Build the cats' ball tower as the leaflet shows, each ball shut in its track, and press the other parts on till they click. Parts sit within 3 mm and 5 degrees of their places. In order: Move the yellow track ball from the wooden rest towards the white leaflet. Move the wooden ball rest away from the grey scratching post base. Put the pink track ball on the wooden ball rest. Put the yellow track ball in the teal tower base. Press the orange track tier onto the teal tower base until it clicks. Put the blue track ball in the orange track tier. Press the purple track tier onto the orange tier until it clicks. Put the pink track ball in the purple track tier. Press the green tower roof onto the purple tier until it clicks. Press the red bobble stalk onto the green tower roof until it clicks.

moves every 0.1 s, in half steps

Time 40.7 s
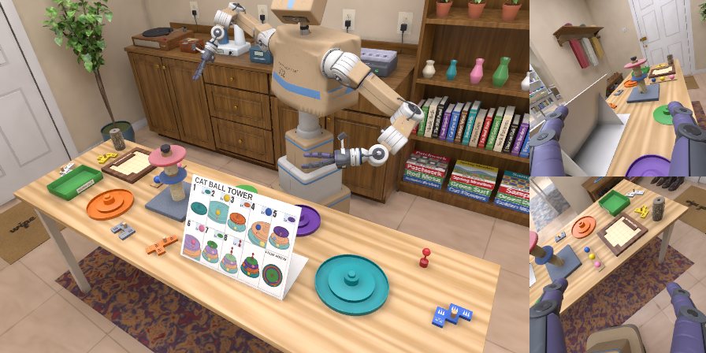C536 R404664693447573456469531590126t500426646i500574647e453610774 L525680519401507509511531595126t500575646i500426647e622670563

R500500496 L500502496
R500504496 L501506497e498512504
R500516496e505516504 L499518498e493530504
R498534497e507526503 L498536497e489550504
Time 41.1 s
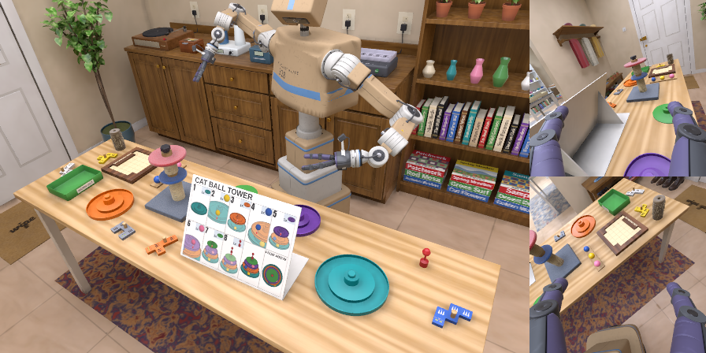C536 R404666693447573456469531590126t500426646i500574647e453611774 L525683519401507509511531595126t500575646i500426647e621672563

R498546497e505538504 L500550496e488558503
R500552496e502546503 L500554496e489558504
R501546495e502546503 L501548497e492554502
R500540496e502546503 L499542498e495550503
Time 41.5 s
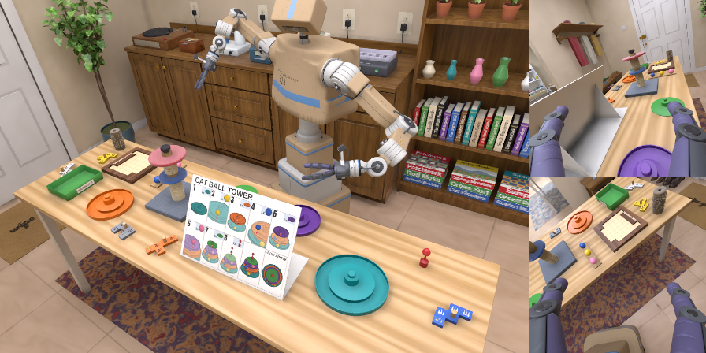C536 R404676693447573456469531590126t500426646i500574647e454618774 L526693519401507509511531595126t500575646i500426647e619684563

R499540494e502546503 L500542496e495552503
R499542494e502548503 L498544497e492554502
R500538496e502546503 L500542496e492554502
R500528496e507540503 L501530497e492552502
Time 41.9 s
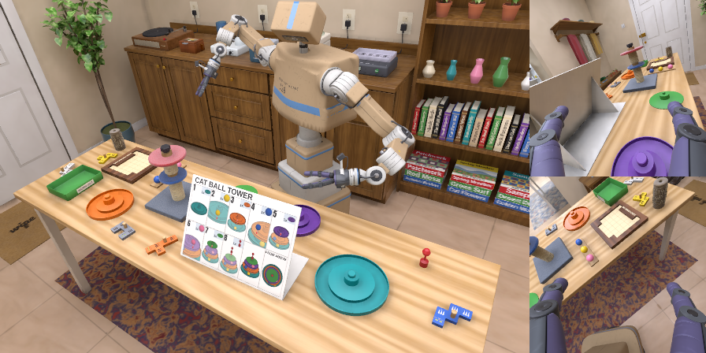C536 R404685693447573456469531590126t500426646i500574647e454626774 L525702519401507509511531595126t500575646i500426647e617694563

R500512496e507524503 Le494534501
hold
L498500497
hold
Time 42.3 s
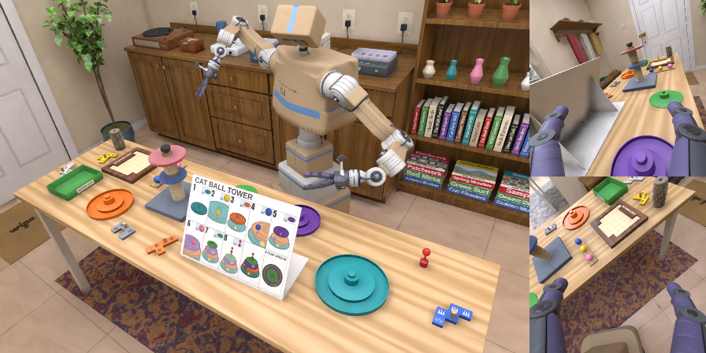C536 R404686693447573456469531590126t500426646i500574647e455628774 L525702519401507509511531595126t500575646i500426647e616698563

hold
L488492488503494498500
L476478479507488496500
L457460467511480491500
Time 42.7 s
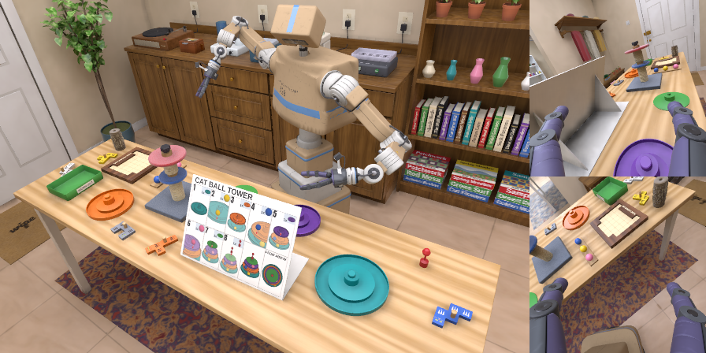C536 R404686693447573456469531590126t500426646i500574647e455628774 L522699517400509504507527596126t500575646i500426647e615699563

L442446458514472489500
L431438450514468489500
L427434448516466488500
L429438447515466486500
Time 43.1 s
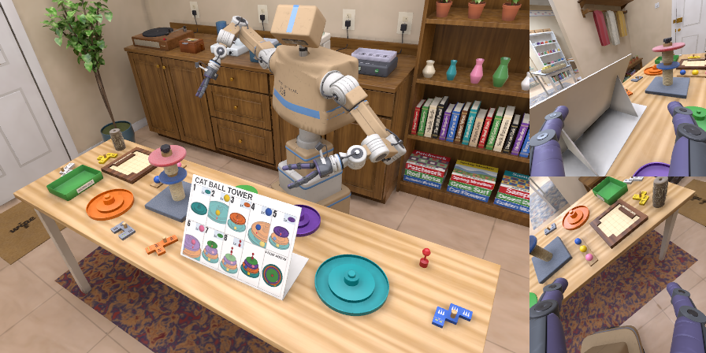C536 R404686693447573456469531590126t500426646i500574647e455628774 L508687507403518484487517598126t500575646i500426647e608699556

L431446450515466486500
L432454452516466488500
L436460455516466488500
L446470460514470489500
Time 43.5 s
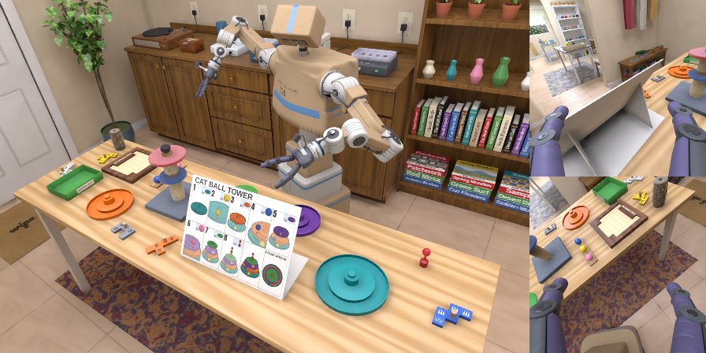C536 R404686693447573456469531590126t500426646i500574647e455628774 L494677497411530465466509594126t500575646i500426647e599687542

L459480462513470490500e438458455
L458484457513470490500e378510468
L443482455513472490500e327522475
L427480455513472487500e320494484
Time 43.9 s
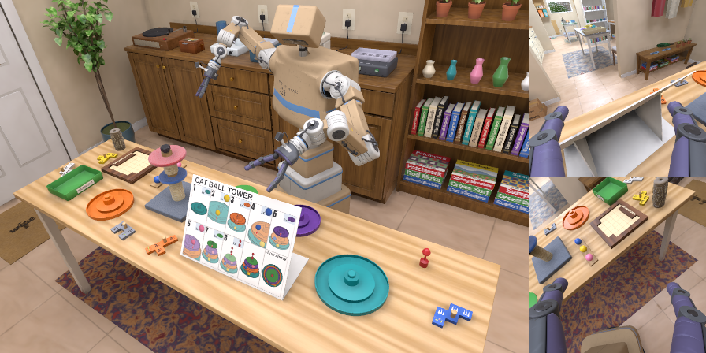C536 R404686693447573456469531590126t500426646i500574647e455628774 L484674488422539452448503586126t500575646i500426647e578685535

L420482452514470485500e344458488
R501498497 L420482448515468486500e370432496
L422484444515466486500e383434507
L427486448513468487500e395442519
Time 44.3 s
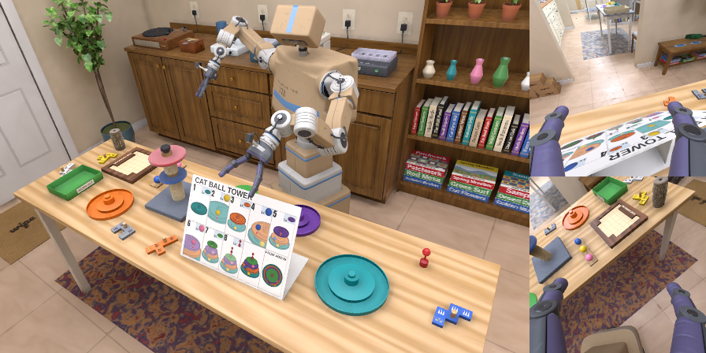C536 R404686693447573456469531590126t500426646i500574647e455628774 L468670477438552441431500572126t500575646i500426647e550674534

L441494460510474489500e417454521
L462498471508482493500e446470518
L484502484502490496500
hold
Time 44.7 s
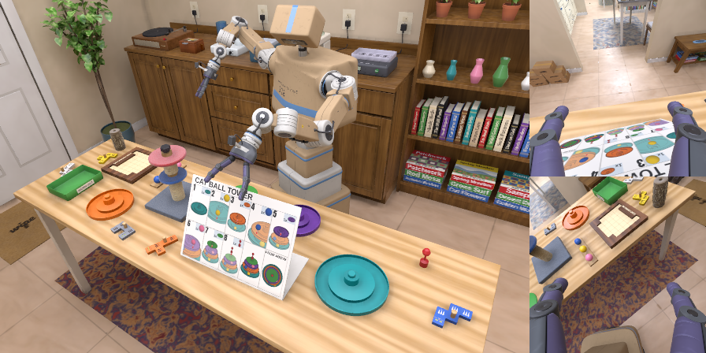C536 R404686693447573456469531590126t500426646i500574647e455628774 L461669473447558438424500565126t500575646i500426647e538666537

hold
hold
hold
hold
L502500496
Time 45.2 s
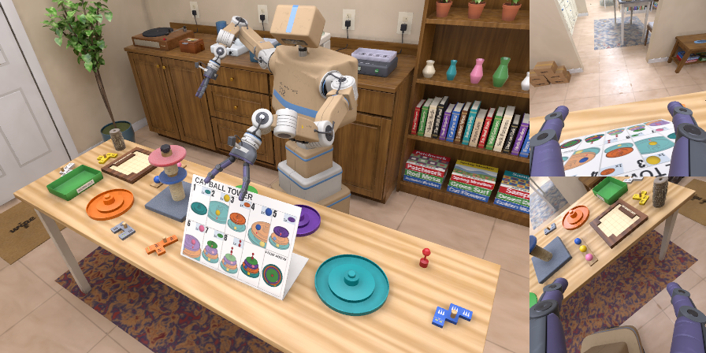C536 R404686693448573456469531590126t500426646i500574647e455628774 L461670473447557437424500565126t500575646i500426647e538667537

L504500495
hold
hold
R492508507504504502500t500502500i500498500 L502500520500502500500t500498500i500502500
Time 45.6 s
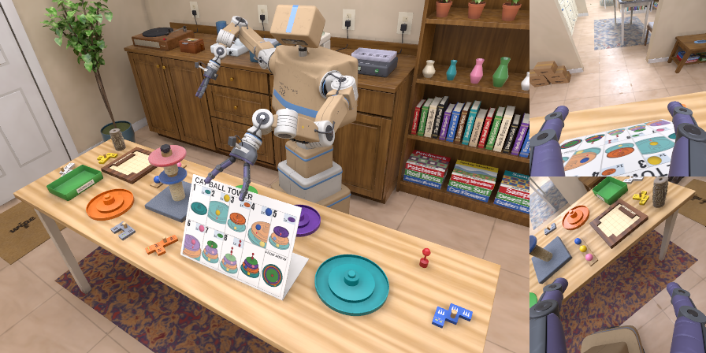C536 R404686693447573457469531590126t500426646i500574647e455628774 L461670473447557437424500565126t500574646i500426647e538667537

R482522517509508507500t500512500i500488500 L503502545502504499500t500488500i500512500e476534519
R469538530513514511500 L503504575502506499500t500488500i500512500e449558544
R457550542518520515500t500510499i500489499 L505506595502508499500t500490500i500511500e420570576
R451556550519524517500t500507499i500490499 L508510603501508497500t500493500i500511500e402568605
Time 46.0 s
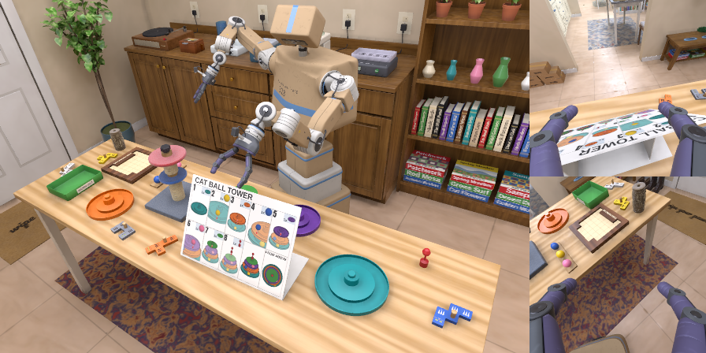C536 R396695701438572471477519595104t500439646i500560647e452627771 L462670489443557441427500569105t500561646i500440647e530677545

R450560553520524518500t500506500i500489500 L510518606502508496500t500494500i500511500e403560626
R452558552520522518500t500505500i500488500 L510528606503510493500t500495500i500511500e424552627
R454556548522522517500t500506500i500487500 L512538607505512492500t500494500i500511500e450552619
R466544537517518513500t500507500i500488500 L512552598504512495500t500493500i500511500e481560600
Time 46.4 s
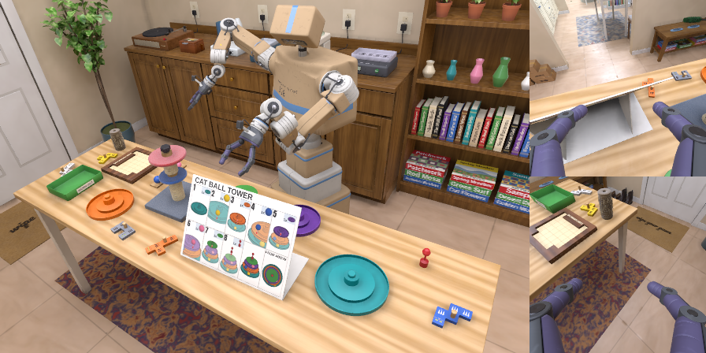C536 R385707712427568491491503600082t500446646i500545647e444627764 L463676511440560446433500575084t500554647i500453647e514690570

R478528525511512510500t500508500i500495500 L510562592504512495500t500492500i500511500e507570586
R491512512504506507500t500508500i500495500 L509568585502512496500t500492500i500510500e530576570
Rt500508500 L508574584502510496500t500492500i500505500e550580561
Rt500508500 L507578582503510498500t500492500i500504500e566580549
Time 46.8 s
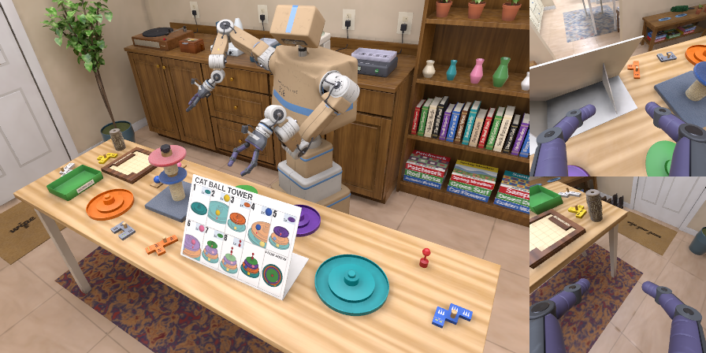C536 R383710715424565496495500600066t500456646i500539647e441628760 L465691529438562452439501579064t500543647i500463647e520705585

Rt500501500i500493499 L508578579503508498500t500493500e577574536
Rt500510499i500479496 L508578579502508499500t500499499i500506499e578564533
Rt500504500i500494500 L506578580502510499500t500490498i500518496e574552530
Rt500502500i500506501 L507580582503512498500t500496499i500504499e576544522
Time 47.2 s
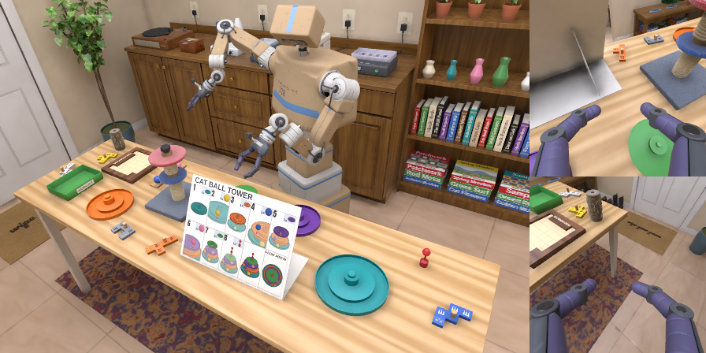C536 R383710715424565496495500600047t500464646i500528645e441628760 L466707546436563456444501583045t500535645i500474645e536719592

L507578582503512498500i500495501e576536503
L505574583503512498500t500502501e574526484
L505568586503514498500e566516466
L505564590505514497500e550504454
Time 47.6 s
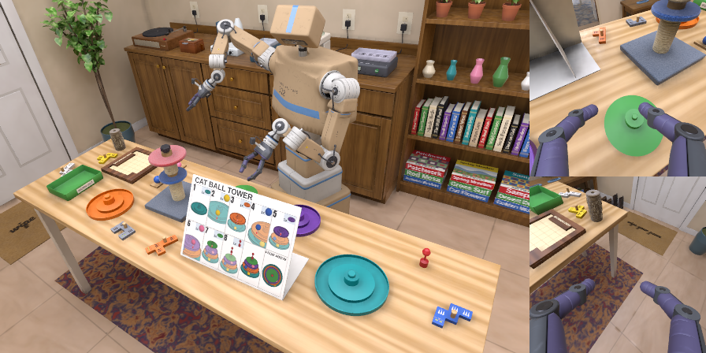C536 R383710715424565496495500600059t500462646i500538646e441628760 L467722564434564461450501587053t500536646i500466647e552725588

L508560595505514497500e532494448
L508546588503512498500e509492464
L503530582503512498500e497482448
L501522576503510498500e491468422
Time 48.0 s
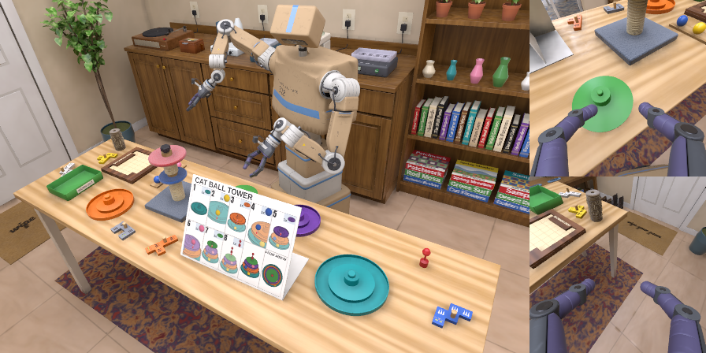C536 R383710715424565496495500600059t500462646i500538646e441628760 L468730583432565467457500590054t500536646i500465647e556723576

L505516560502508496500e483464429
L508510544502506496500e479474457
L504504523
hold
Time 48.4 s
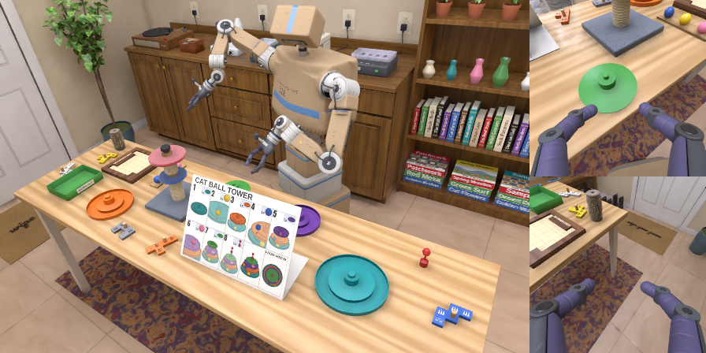C536 R383710715424565496495500600059t500462646i500538646e441628760 L469732591432567470460501591054t500536646i500465647e553717566

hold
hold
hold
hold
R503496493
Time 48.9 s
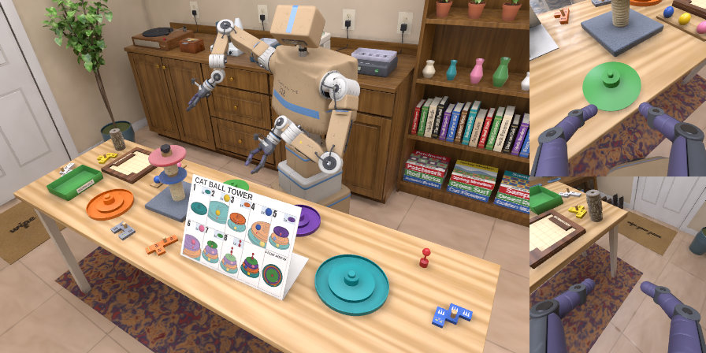C536 R383710715424565496495500600059t500462646i500538646e441628760 L469732591432567470460500592054t500536646i500465647e554717566

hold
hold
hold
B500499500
